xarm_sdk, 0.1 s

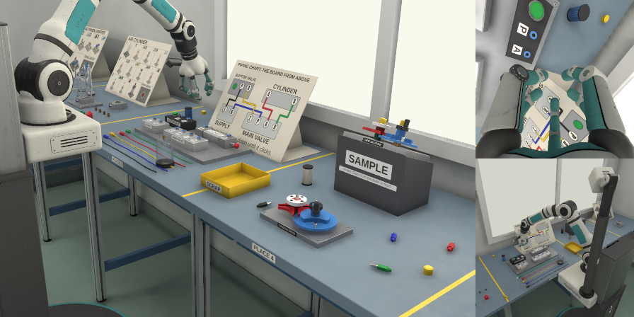R 697 207 155, 36 11 -93, 85 -46 27, 47, tips 0 -31 146, 30 -10 146, 19 25 147, -19 26 147, -30 -10 147. Base. Camera -384 -1398 590, 58 74 -34, 79 -62 1
arm.set_servo_cartesian([697.3, 206.9, 154.5, 163.7, -15.0, 65.8])
arm.set_gripper_position(253)
arm.move_thumb(0.0, -31.2, 146.2)
arm.move_index(30.3, -9.5, 146.4)
arm.move_middle(18.7, 25.3, 146.6)
arm.move_ring(-18.8, 25.7, 146.7)
arm.move_little(-29.9, -9.7, 146.9)
base.move(0.0, 0.0, 0.0)

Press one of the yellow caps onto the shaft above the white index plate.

arm.set_servo_cartesian([697.1, 208.1, 154.3, 163.7, -14.9, 65.8])
arm.set_gripper_position(256)
arm.move_index(30.6, -10.0, 146.5)
arm.move_middle(18.8, 25.4, 146.5)
arm.move_ring(-18.5, 25.2, 147.1)
arm.move_little(-30.1, -10.4, 147.1)
base.move(23.0, 54.2, 0.1)
